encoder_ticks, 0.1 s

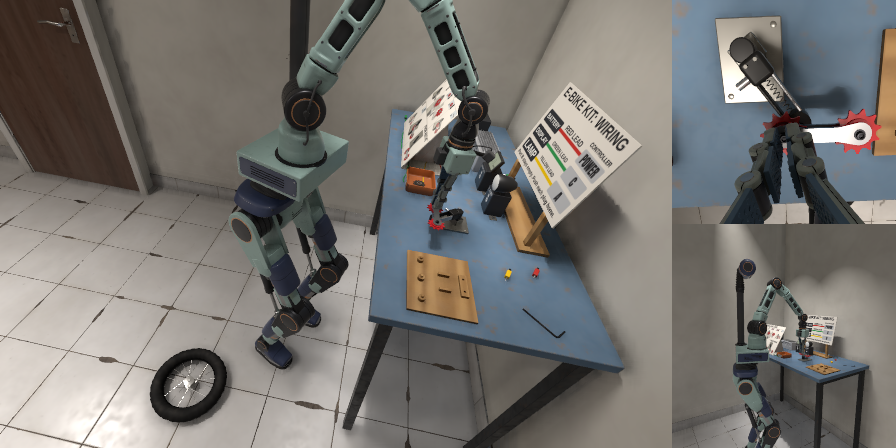R joints -41 24 -25 119 16 39 152, 420 136 102, 1 0 -100, 55 -84 1, 7. Torso joints 380. Base. Camera 494 -709 662, -31 68 -66, 86 50 11
1583,2325,1762,3405,2226,2495,3782,7,380,0,0,2048

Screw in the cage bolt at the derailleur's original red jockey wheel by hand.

1554,2337,1728,3401,2249,2499,3902,0,380,0,0,2048
